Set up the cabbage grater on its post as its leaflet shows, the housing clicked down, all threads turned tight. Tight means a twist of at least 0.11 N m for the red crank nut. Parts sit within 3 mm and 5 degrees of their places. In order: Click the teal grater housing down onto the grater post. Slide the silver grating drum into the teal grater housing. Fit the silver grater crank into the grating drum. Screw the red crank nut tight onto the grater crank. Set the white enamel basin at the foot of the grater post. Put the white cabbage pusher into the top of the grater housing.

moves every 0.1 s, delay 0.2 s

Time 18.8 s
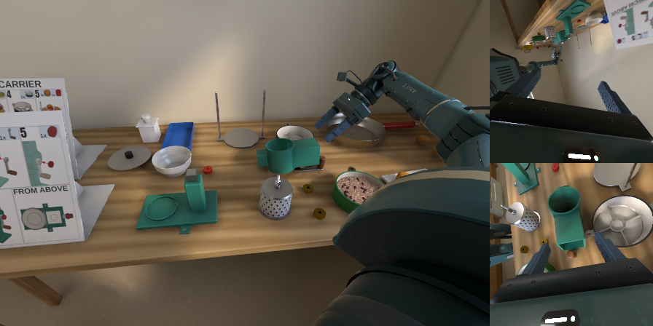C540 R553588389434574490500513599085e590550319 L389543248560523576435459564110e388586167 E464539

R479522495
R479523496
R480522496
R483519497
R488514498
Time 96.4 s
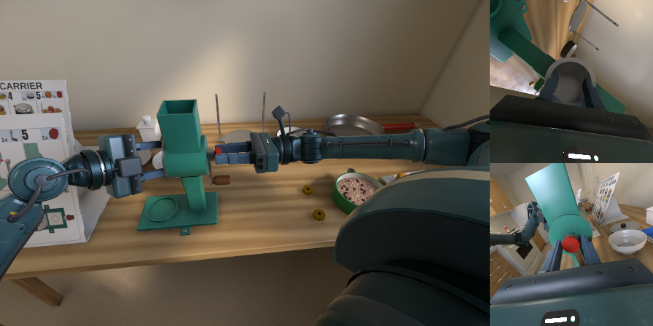C540 R478573345400501490490512599036e595549315 L454572343565533568495412547045e398586241 E464539

R500500500500500500497
hold
R500499500500500500497
hold
R500500500500500500497
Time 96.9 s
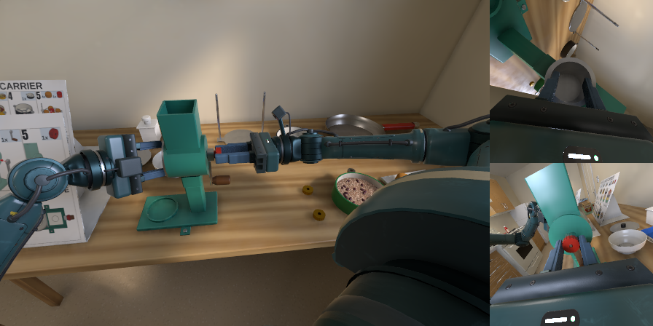C540 R478573345400501490490512599030e595549315 L454572343565533568495412547045e398586241 E464539

hold
R500500500496500500500
R500500500478500498500
R501500500458500496500
R501500500448500494500
R501500500446500493500
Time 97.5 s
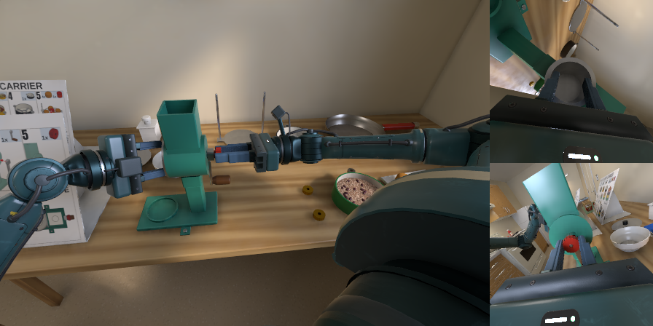C540 R478573345401500490490524597028e595549315 L454572343565533568495412547045e398586241 E464539

R501500501445500493500
R500500501445501494500
R501500501446501494500
R501500500446500494500
R501500500445500493500
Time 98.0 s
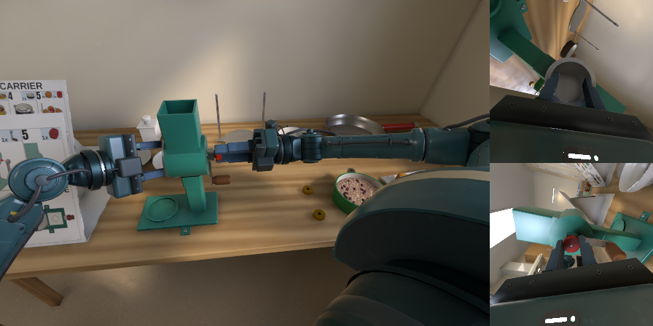C540 R478573345401500490497594534028e595548315 L454572344565533568495412547045e398586241 E464539

R501501500445500493500
R501500501445500494500
R501500501446500494500
R501500501446500494500
R501500501446500494500
